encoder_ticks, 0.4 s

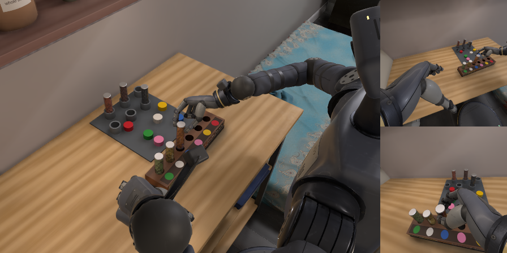R joints 41 54 -57 126 31 -50 98, 503 -86 150, 13 71 -69, 98 -17 0, 23, tips 15 28 124, 24 67 125, 7 66 125, -10 43 57, -21 41 52. L joints 2 73 44 132 110 -92 50, 334 285 363, -12 -50 -86, -99 10 8, 96, tips 15 12 123, 21 -106 124, 4 -106 125, -13 -107 122, -28 -104 102. Torso joints 689. Base. Camera 144 569 907, 32 -63 -71, -87 -50 5
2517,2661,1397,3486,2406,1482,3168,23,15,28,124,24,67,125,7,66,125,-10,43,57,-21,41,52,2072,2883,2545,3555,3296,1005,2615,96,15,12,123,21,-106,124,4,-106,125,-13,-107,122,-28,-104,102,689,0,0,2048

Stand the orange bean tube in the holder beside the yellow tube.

2505,2659,1393,3476,2391,1491,3163,8,16,34,122,23,64,125,7,64,124,-10,43,57,-21,41,52,2072,2883,2545,3555,3296,1005,2615,96,15,12,123,21,-106,124,4,-106,125,-13,-107,122,-28,-104,102,689,0,0,2048
